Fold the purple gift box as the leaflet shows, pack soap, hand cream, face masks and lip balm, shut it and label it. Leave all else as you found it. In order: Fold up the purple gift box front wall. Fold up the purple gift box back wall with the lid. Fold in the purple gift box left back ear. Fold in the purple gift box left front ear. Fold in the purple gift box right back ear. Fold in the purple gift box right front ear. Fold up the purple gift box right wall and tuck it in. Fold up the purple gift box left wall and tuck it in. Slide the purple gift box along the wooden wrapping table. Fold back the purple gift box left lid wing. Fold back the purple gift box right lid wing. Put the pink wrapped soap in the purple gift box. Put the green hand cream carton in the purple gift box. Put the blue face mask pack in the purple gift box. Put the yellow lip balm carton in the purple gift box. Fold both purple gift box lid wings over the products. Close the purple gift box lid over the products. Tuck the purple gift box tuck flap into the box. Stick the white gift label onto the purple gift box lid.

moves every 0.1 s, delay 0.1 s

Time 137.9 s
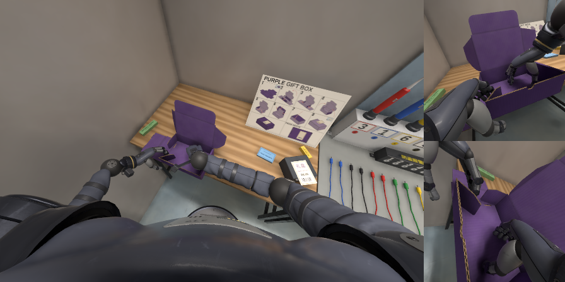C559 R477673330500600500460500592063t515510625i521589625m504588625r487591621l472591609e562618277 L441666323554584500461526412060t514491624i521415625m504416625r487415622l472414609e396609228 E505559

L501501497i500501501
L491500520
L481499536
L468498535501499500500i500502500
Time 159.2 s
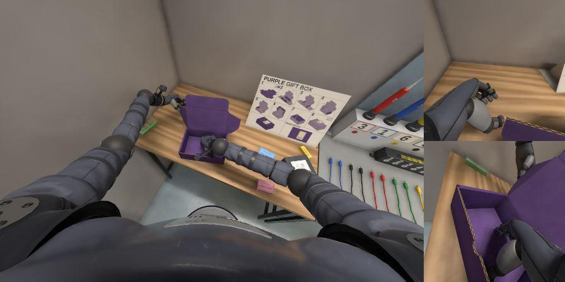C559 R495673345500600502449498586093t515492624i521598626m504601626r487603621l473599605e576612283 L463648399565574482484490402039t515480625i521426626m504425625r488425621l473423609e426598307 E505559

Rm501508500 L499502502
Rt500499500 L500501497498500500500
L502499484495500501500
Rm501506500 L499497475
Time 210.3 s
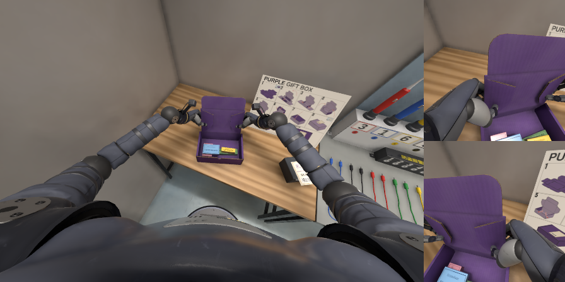C559 R535644365433574494513519597001t513545619i519561624m504562624r488562622l472563609e600609271 L495644367565574485500480402001t513454618i521439624m504438623r487437622l472437609e409604290 E505559

Rt507526485i501481492m500490496r501494498 Lt506477488i499518493l500502500
Lt507476486i499520492m501509497r501506498l500502500
hold
L509500497501502498500
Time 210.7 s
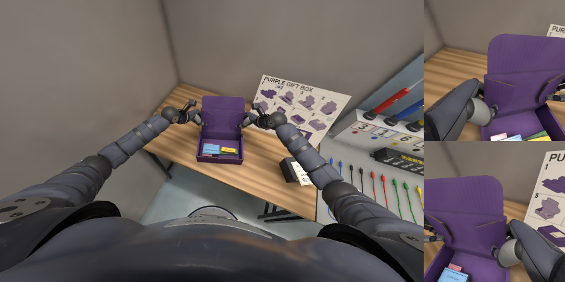C559 R534644365433574494513519597000t512546619i517561624m503562624r488562622l472561609e599609271 L495644367565574485500480402000t513453619i521439624m505438624r487438622l472439609e409604290 E505559

R491501497502499501500 L509500496502502498500
R491501492509499501500 L509500491509501498500
R490501488516499500500 L508500486516501498500
R490501484521499499500 L508500483521502498500
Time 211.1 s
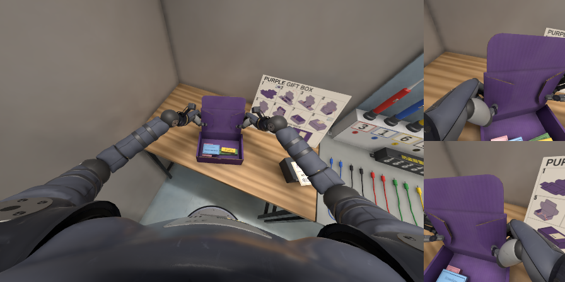C559 R534644363433575502513509599000t512547618i517562624m503562624r488561622l472561609e600610268 L495644366566575493500491400000t513453618i520438625m505438624r488438622l473440609e408605287 E505559

R490501483523499499500 L508501482523502497500
R490503484524499500500 L508502482524501497500
R490504485524498500500 L508503483524501497500
R490506485524498499500 L508505483525502497500
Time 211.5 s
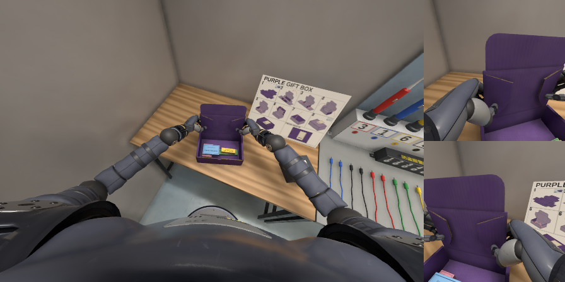C559 R534645359435571527513475596000t513547618i517562624m503561624r488561621l472561609e601615253 L494645362567572518500525403000t513452618i520438625m505438624r488439622l473440609e407613272 E505559

R490507486525499499500 L509506484525502497500
R490509486525499499500 L509508485524501497500
R490510488525499499500 L508509486525501498500
R490511489525499499500 L508511487525501498500
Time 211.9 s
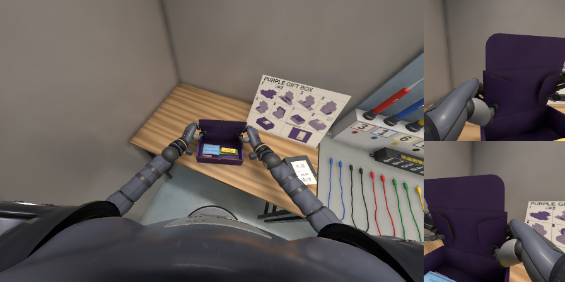C559 R534647354437558551511442580000t513547618i517562624m503561624r488560621l472561609e597619241 L494647357569558542501558419000t513453618i520438625m505439624r488440621l473440609e416622254 E505559

R490512490523499499500 L509511488523501498500
R491508494514499499500 L509508492514501499500
R491504498
L509502498
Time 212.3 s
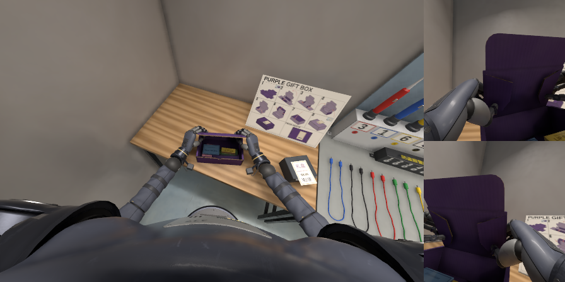C559 R534649351438544565510423562000t513547618i517562624m503561624r488560621l472561609e592622238 L494649354570544556502577437000t513452618i520438625m505439624r488439621l473440609e426626246 E505559

hold
R491502500
hold
L509502498
R493504498 L507504497
R494506497 L506506496
R496508496 L504508495
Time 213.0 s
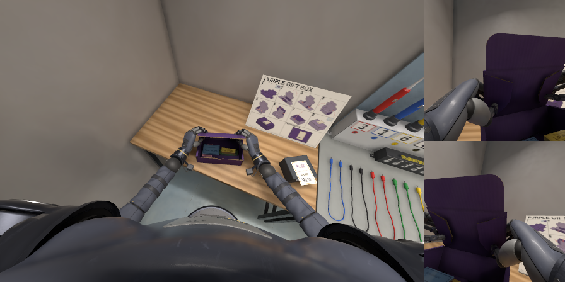C559 R534649351438544565510422562000t513547618i517562624m503562624r488561622l472561609e591622238 L494650353570544556502578437000t513452618i520438625m505438624r488439622l473440609e426626245 E505559

R497509496 L503509495500501501500
R497507497 L503507496
L503506498
Lt506475486i500523491m500512496r500507498l500501500
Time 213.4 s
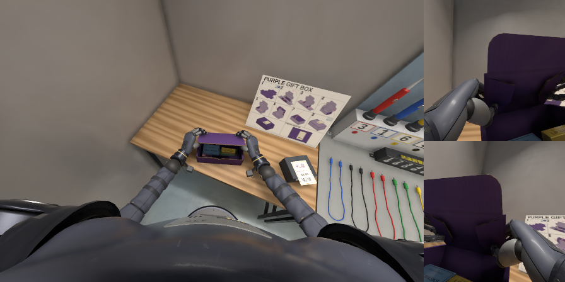C559 R534651350437543565510422562000t513547618i518562624m503562624r488562622l472561609e591622238 L494651353571543556502578438000t513453618i520438625m505438624r488438622l473440609e426626245 E505559

hold
hold
hold
R497504500499500500500
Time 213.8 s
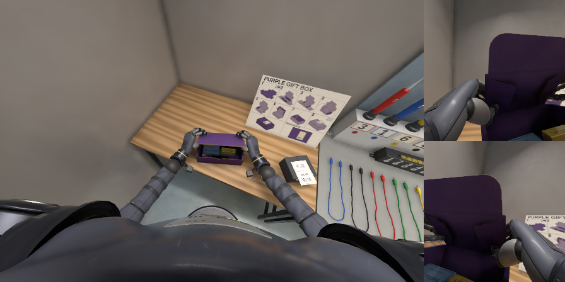C559 R534651349437543565510422562000t513547619i518562624m503562624r488562622l472561609e592622237 L493651353571543556502578438000t514453619i527439625m505438625r487438622l473441609e426626245 E505559

L504504499t505480489i494518493m500508497r501506498
L506500501496501501500t501493497i497506498m500503499r500502499
L507495504493501501500t500501500i501499500m500499500r500499500l500499500
L507493505492501501500t501502500i502498500m500498500r500498500l500497500
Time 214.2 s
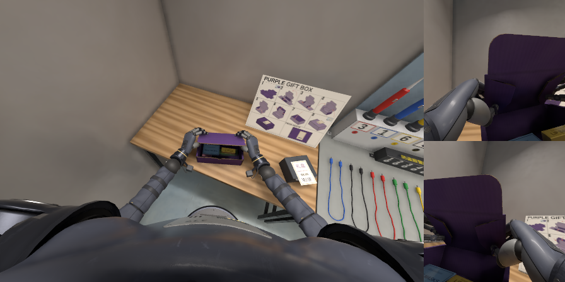C559 R534651350437543565510422561000t513547618i518562624m503562624r488562622l472561609e591622237 L494650353570545555501576435001t513455619i525439625m505438625r487438622l473441609e426626245 E505559

L505492505494501501500t502500500i502499500m500499500r500499500l500499500
L495496503497501500500t502499500i501499500m500498500r500498500l500498500
Rt506523487i502478492r500493498 L486500500t502503500i501495500m500495500r500495500l500495500
L477501501499499499500t502518502i499487500m500487500r500489500l500486500
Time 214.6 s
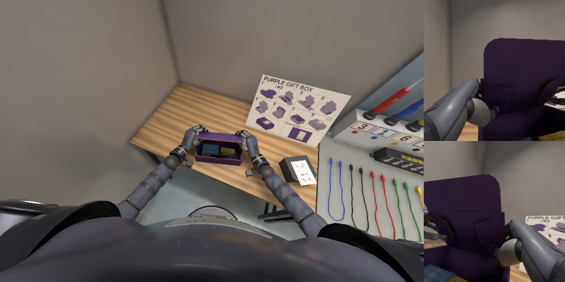C559 R533650350437542565510421561000t514548618i518563624m503562624r488562622l472561609e591622237 L493648354571549550500571430008t513459621i527437625m505436625r487436622l473438609e421624247 E505559

L472499503499497498500t502515503i496497500m500497500r500497500l500493500
L471494505497495497500t502523502i497493500m500492500r500493499l500489500
L474488504493493497500t501514501i496492500m499493500r500492499l500490500
L481478500486494504500t500509501
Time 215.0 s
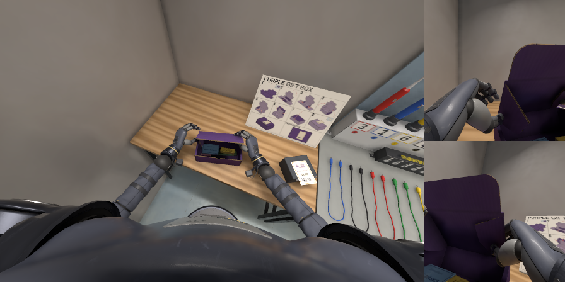C559 R533650350437542565510421561000t514548619i518563625m503562624r488561622l472561609e591622237 L482647355570549552507568427039t516481624i524428625m505426625r487427622l473425610e416622245 E505559

L489468496479497511500
L497463494475499515500i499499500m500499500
L506462494475500517500e465474548
L513462494476501517500e479475562
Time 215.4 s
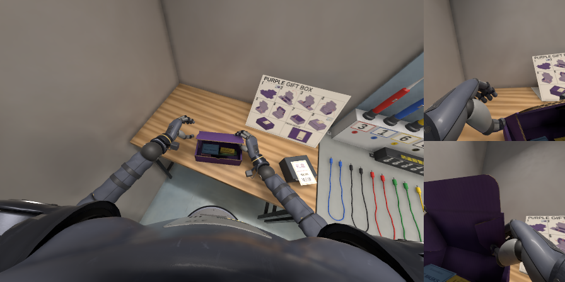C559 R533650350437542565510421561000t514548619i518563625m503562624r488561622l472561609e591622238 L478633353557574536501543410050t515486625i522421625m504421625r487420621l473419610e401614249 E505559

L517462495477501517500e499479570
L519462495477502518500e519483572
Rt505525485i502476490m501487495l500498500 L513474496484502513500
L505490499
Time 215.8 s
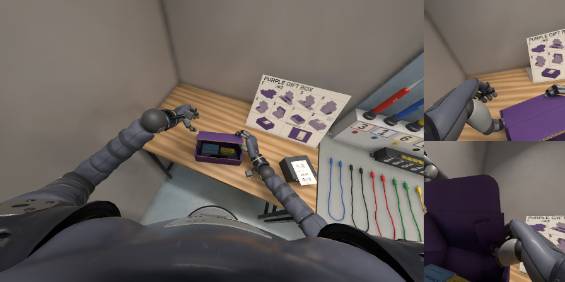C559 R533650349437542565510422561000t514548619i519563625m503562624r488561622l472561609e591622237 L485617349537593507493510401050t515486625i521421625m504421625r487420621l473418610e400606278 E505559

L500499500
Rt500527484i492476490
hold
Rt499527483i491475489m501489495r501493498
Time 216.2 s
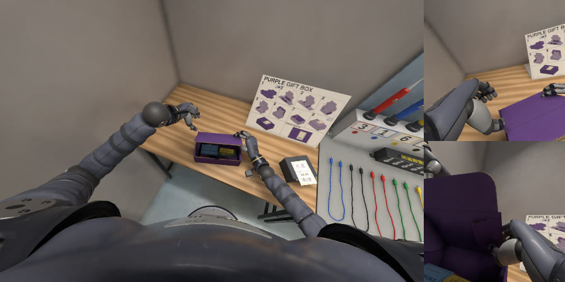C559 R533651350437543565510422562000t519547620i526562625m504561625r487561622l472559609e591622237 L485616348535594504492507401050t515486625i521421625m504421625r487420621l473418610e403604283 E505559

hold
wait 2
L500501501
hold
Rt499526483i494473487r501492497
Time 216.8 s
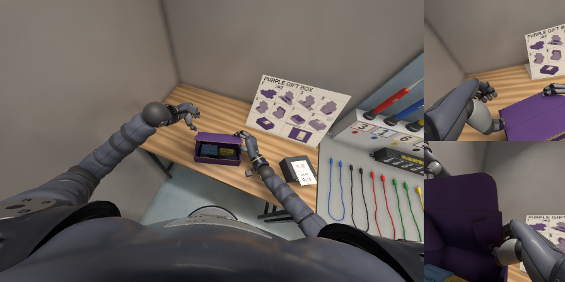C559 R533651350437543565510422561000t518547620i526562626m504561625r488560622l472559609e591622237 L485616349535594504492507401050t515486625i521421625m504421625r487420621l473418610e403605283 E505559

hold
hold
Rt499526484i497474489m501488495
L501500501
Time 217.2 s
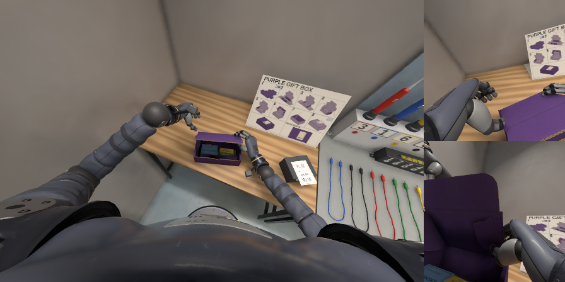C559 R532650350437543565510422561000t517547619i522562625m504561625r488561622l472559609e591622237 L485616349535594504492507401050t515486625i521421625m504421625r487420621l473418610e403605283 E505559

L509501499499500501500
Ri496473487 L527503495497500504500
L543505492496501507500
L549506490496501507500
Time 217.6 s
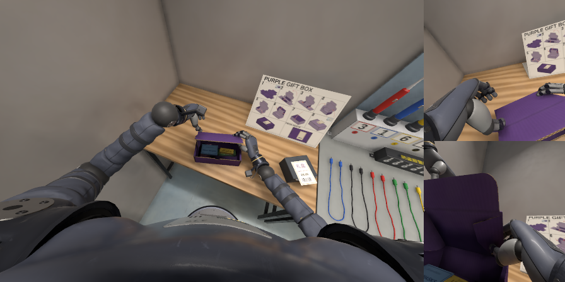C559 R533650350437543565510422561000t517547620i521562626m505561625r488561622l472559609e591622237 L493617347531595501492504400050t515486625i521421625m504421625r487420621l473418610e409606286 E505559

R503506500i501477490 L548506490496501507500
L543507489496501507500
L533511486497500505500e532502510
Rt498526483i496474487 L516518482500500502500
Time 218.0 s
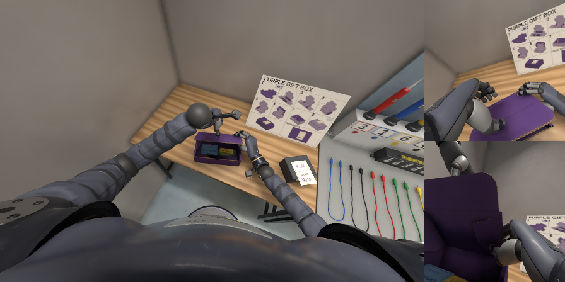C559 R532651349437543565510422561000t518547620i525562626m505561625r488560622l472559609e590622237 L512620341521598495490497401050t515486625i521421625m504421625r487420621l473418610e429609295 E505559

L502523482504500500500
L497529486509500499500
Rt500529482i500480491m500489495r501492497 L498527492511500499500t499501500
Ri501483493 L500516496507501499500
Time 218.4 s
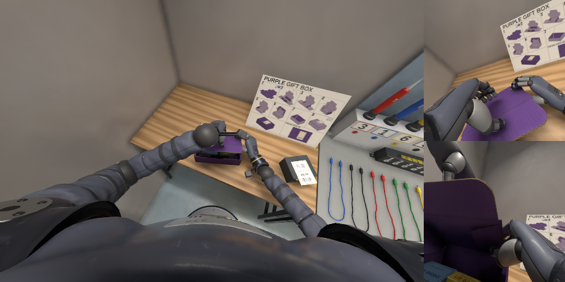C559 R532652349437544564509422562001t513543621i518558624m505560625r488561622l472559609e591622237 L514630335521598504491506401049t516484624i521421625m504421625r487420621l473418610e430613290 E505559

Rt503532481i502485494m500491496 Lt498502500
hold
Lt498503500
Rt504533480i499483493r501491497
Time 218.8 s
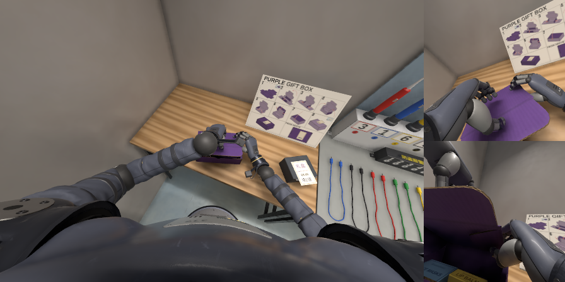C559 R533652349437544564510422562001t513543621i521558624m505560625r488562623l472559609e591622237 L514632334522597507490510401049t516484624i521421625m504421625r487420621l473418610e427614286 E505559

hold
L500500498500499500500t497503500
R501498501i501486494r501492497 L502494493500498500500
R501497501 L503490488500498500500
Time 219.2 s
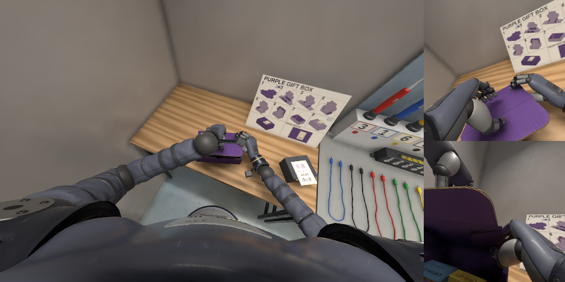C559 R533652349437544565510422562001t512543621i518558624m505560625r489562623l472559609e591622237 L515632334522597508491510401048t515484624i521421625m504421625r487420621l473418610e427615286 E505559

R501497501 L502491486501499500500t499505500
R501498501 L500496486504499500500
Rt506533479 L499507488510499500500t500506500
L499515492515500499500e485504484
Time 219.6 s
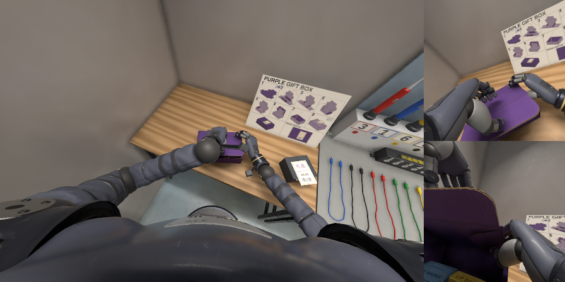C559 R533651350437543565510422562001t512543621i518558624m505561625r489563623l472559609e591622237 L515629328522597513494515401048t514484624i521421625m504421625r487420621l473418610e429616285 E505559

L499518496517500499500t500505500e483503484
L499517498515500499500e487503486
Ri501487495r500491497 L499511499509501499500e493502491
Rt508535478i501488496 Lt500501501
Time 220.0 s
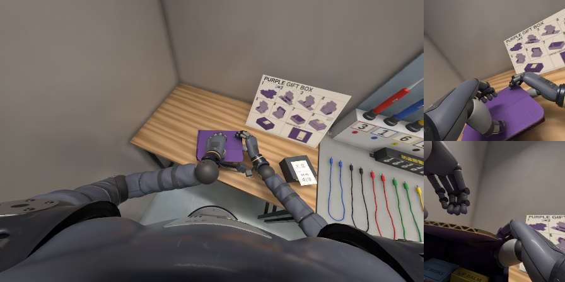C559 R533651350437544565509422562002t511542621i518557624m505561625r490565623l472559609e591622238 L515635327523591533494536407052t515488624i521421625m504421625r487420621l473418610e424618279 E505559

hold
Rt509536477 Lt499500501
Lt499499500
hold
Lt499499500
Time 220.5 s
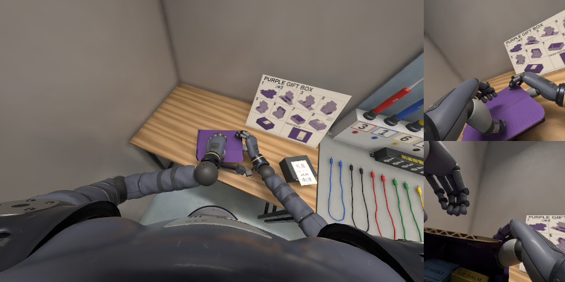C559 R533651350437543565510422562002t511542621i519557624m505562625r489565623l472559609e591622237 L515635327524591534493537407052t515488625i521421625m504421625r487420621l473418610e423618278 E505559

Rt510536477r500490496 L500501502500500501500
L501495505497499503500
Rt511536476 L503486509493498506500
R500501499i501488495r500492497 L505481511490498508500
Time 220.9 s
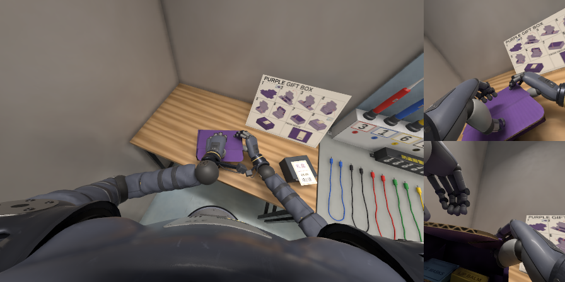C559 R533651350437543565510422562002t511542621i519557624m505562625r489565622l472559609e591622237 L515634328521592533493535406050t514486625i521421625m504421625r487420621l473418610e425618279 E505559

R500502499 L505480512490498507500t501498500i500503500m500502500r500502500l500501500
R500503499i501485494 L503481511491499504500t502497499i500502500m500501500r500504500l500504500
R499502498i500483493m499489496 L501481510492500502500t502486497i499508499m500504499r500507500l500507500
Rt508532478i500481492m499489495 L500482506494500501500t503475494i499514498m500508499r500506500l500506500
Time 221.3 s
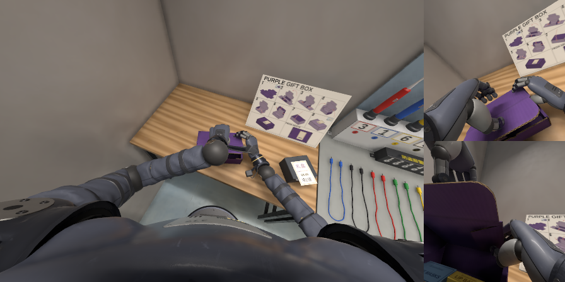C559 R533651349437543565510422562001t514545620i520560625m505562625r489563622l472559609e591622237 L517626332512598519493520402044t514482624i521423625m504422625r487422621l473420610e435616287 E505559

R499502499 L500484501497500500500t503468490i499518496m500511498r500505500l500505500e507494510
Rt507530479i499478490m501487494 L500486496499500500500t503472489i500517495m500512497r500505500l500505500e504496508
L499487494t498515505i501495502m500499501r500501500l500500499
L499487493t497518509i501495504m500501503r500504500l500504500
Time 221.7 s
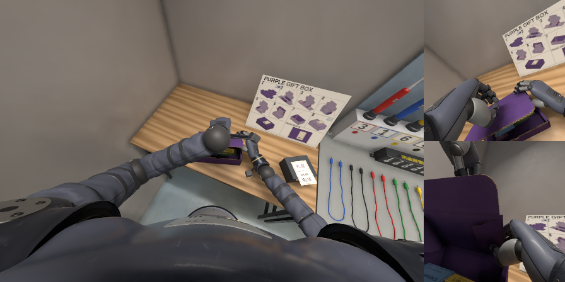C559 R533651349437543565510422561000t515547619i520561625m504562625r489562621l472559609e591622237 L517619333511599513493514401000t518451615i520441622m504433623r487429621l473428610e439613292 E505559

Ri502481493m500488495r500495499 L499487493i500497503r500504500l500505500
L500492495i500503500m500504500
Lt501497499m500502499r500504500l500504500
Lt501500500i500501500m500504500
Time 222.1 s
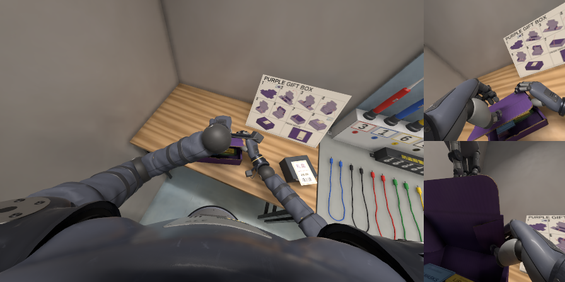C559 R533651349437543565510422561000t515547619i518562625m504562625r489562622l472559609e591622237 L517614330511599513493514401018t515469624i521437625m504434626r487434621l473433609e441613293 E505559

Lt500501500m500503500
Ri502480492r500494498 Lr500501500
hold
R500504499 L500500500
Ri499478490m500487494 L500505493500500501500
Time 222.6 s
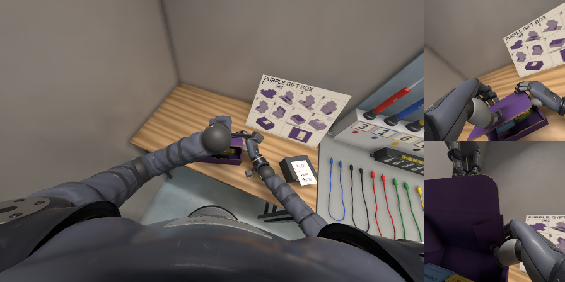C559 R533651350437543565510422561000t515547619i520562625m505562625r489562622l472559609e591622237 L517614330511599513493514401016t515469624i521438625m504438625r487437621l473435609e441613293 E505559

L501512484500499502500
Ri500479491 L501516481501499502500
Ri503481493 L501517483501500502500
L500518486501500501500
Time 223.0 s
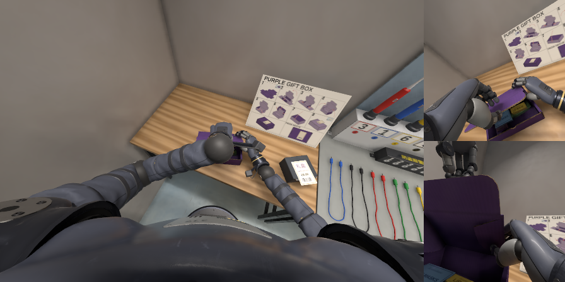C559 R533650350437543565510422561000t514547619i516562625m504562625r489562622l472559609e591622237 L517618324509599513493514401016t515469624i521438625m504438625r487437621l473435609e441615290 E505559

L499519488501500500500
Rt506530479i500479491 L499519489e490504491
L499518491
Ri501481493 L500517497501500500500
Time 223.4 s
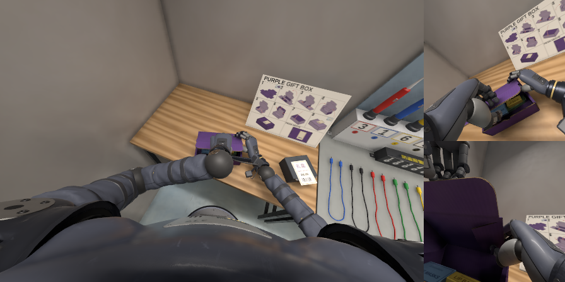C559 R533651349437543565510422562000t514546620i519561625m504562625r489563622l472559609e591622237 L517626319508599515493516401016t515469624i521438625m504438625r487437621l473435609e438617286 E505559

Rt508532478i503484494 L500514502502500500500m500500501
R501498502 L500512503512500499500
R500496502 L500513500525500498500m500499501
R500494502t508533477i500483493m501488495 L499514498531500498500e483501490
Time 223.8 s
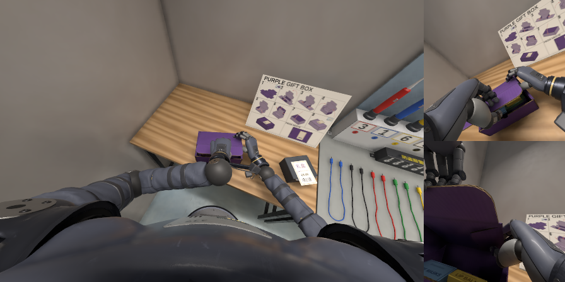C559 R533652349437544565509422562001t513544620i520559625m504562625r489563622l472559609e591622237 L517632319508597523493524403016t515469624i521438625m504438625r487437621l473435609e434618282 E505559

R500494501 L499516499532500497500e487501492
L500519502532500497500e493502492
R501499501t509534477i500485494 L500521504532500498500e500502494
L501515504522501498500
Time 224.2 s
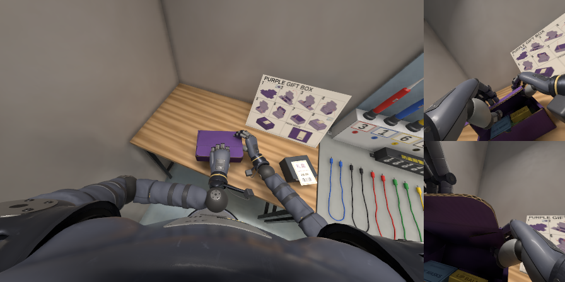C559 R533650350437544565509422562001t512543620i519558624m505562625r489564622l472559609e591622238 L517637320511575566495566425017t515469624i521437626m504436626r487437621l473435609e429619278 E505559

L501507502508501499500
Rt510536476i501487495r500493498 Li500502500m500502500
hold
Li500502499
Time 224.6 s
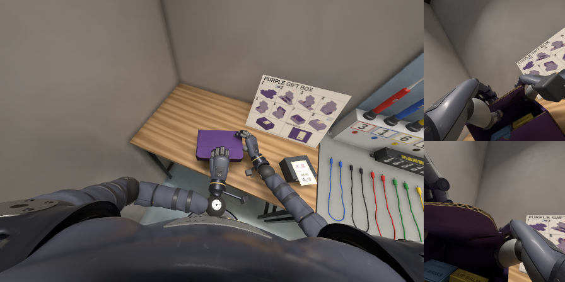C559 R533651350437543565510422562002t512543620i519558624m505562625r489565622l472559609e591622238 L517640321513560579496580440018t515469624i521436626m504436626r487437621l473435609e430620277 E505559

Li500502499
Li500502499m500502499
Rt511536475i500486494
R500499500498500500500 L499498502t500505501i500497500m500497500r500495500l500495500
R500498500496500500500 L499490504498499501500t500505500i500496500m500496500
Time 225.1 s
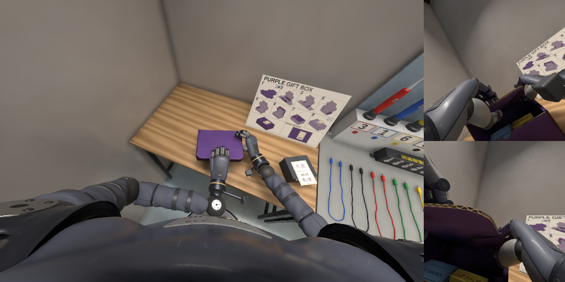C559 R533650350437543565510422562002t512543621i519558624m505562625r489565622l472559609e591622238 L517640321513560579496580440017t515469624i521437625m504437625r487437621l473435609e429620277 E505559

R500497501495500501500 L499483506496499501500t500507500i500493500m500493500r500493500l500494500
R500497501495500501500 L500480507495499500500t500507499i500492499m501492499r500494500l500494500
R500497502494500500500 L500479507496499500500t500505500
R500497502493500500500 L499479506496499500500t500508500i499491499m501491499r500492500l500492500e501496509
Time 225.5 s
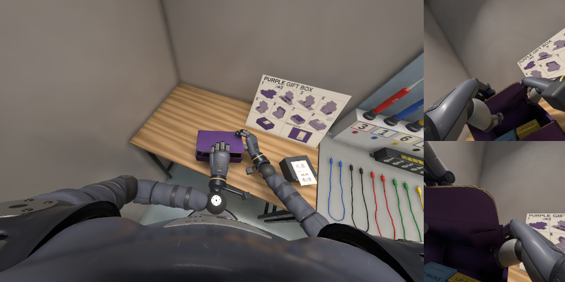C559 R533650350437546562510425566001t513545620i519559624m505562625r489564622l472559609e592621237 L517634323512564576496577436033t515476624i521428625m504428626r487429621l473428609e429619279 E505559

R501496503491500501500 L499479506496499501500i499492500m500492499r500493500
R501495504489500501500t510533476i501482493r500494498 L498478508496499501500t500510500i500489500m499489500r501488500l500492500
R500494505488500501500 L497478510496499501500t500506500i500497500m499497500l500494500
R500494505488500500500 L497478510496499501500t500511500i501493501m499493501r501488499l500491499
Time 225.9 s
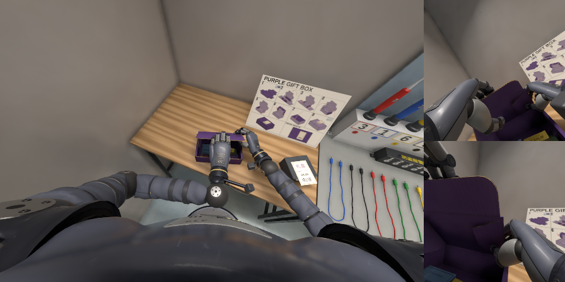C559 R533648351436554556510435575000t515546619i519561625m505562625r489562622l472559609e595620238 L516625326510569572496573431052t515485624i520417625m505417624r487418622l473418610e429617282 E505559

R500494506488500500500i499480492 L497478510495499501500t500506500i500497501m500497501r500497500l500493499
R501494506487501501500 L497478511495499502500t500512500i500490500m500489500r499492500l500492498e505494513
R501494507486501501500 L497478512496499502500t500505500i500496500m500496500r499499500l500497499e506493515
R501494508486500501500i502482493 L497478514495498502500t500511500i500488499m500488499r500491500l499492497e507493513
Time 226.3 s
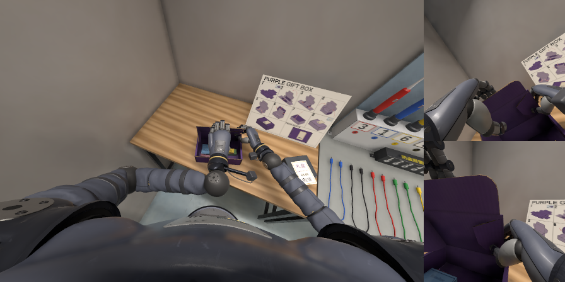C559 R533646354436562545511450586000t515546619i518561625m505561625r489562622l472559609e597619241 L515615331508574567495567426071t515495624i521409625m504409626r488409622l473408608e431615287 E505559

R500495506488500501500 L496478517494498502500t500506500i500495500m500494500r500495500l499495498e508492513
Rt507531478i502479492m500488494r500497500 L496478517494499501500t501512499i500492500m500489500r500489500l500492496e507491515
Ri501478491e504498503 L496482514495499501500i500494499l500493496
L498489507r500494500
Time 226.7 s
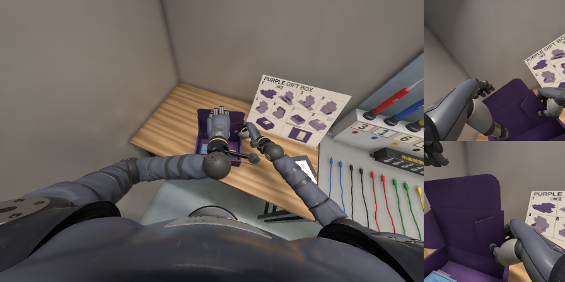C559 R533645356435568535512464592000t517548619i519563626m505561625r489560621l472559609e599617246 L513606338504580560495560420092t515506624i521399625m504398625r487400622l472401605e434612293 E505559

Ri500477490r500496499
Lt500501500
hold
Rt506530479i502479492r501496499
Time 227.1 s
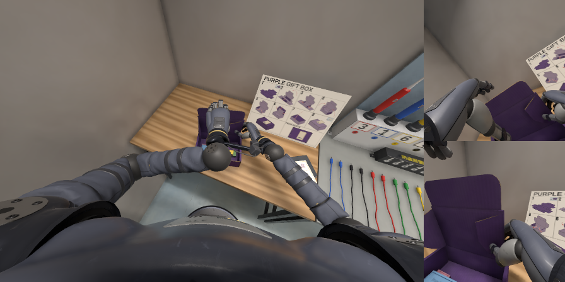C559 R533645356435568535512464592000t517548619i517562625m504561625r488559622l472559609e600616247 L512603339504581558495558419096t515512623i521394624m504394625r487393622l473398604e435610295 E505559

hold
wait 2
L499500499
hold
Rt505530479i502478491
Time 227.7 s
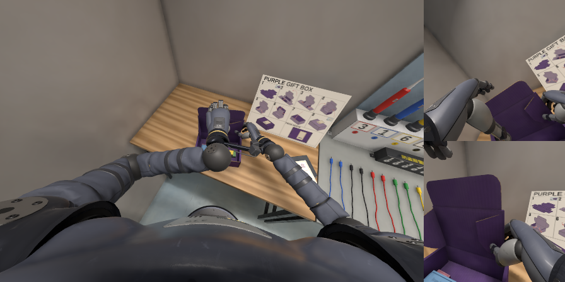C559 R533645356435568535512464592000t517548619i518563625m504561625r489559622l472559609e600616247 L512603339504581558495559419096t515512623i521394624m504394625r487393622l473398604e435611295 E505559

hold
L500499500
Rt503526483i499479491m500490495r500497499
Rt501521488i499483493m500492496r500498499
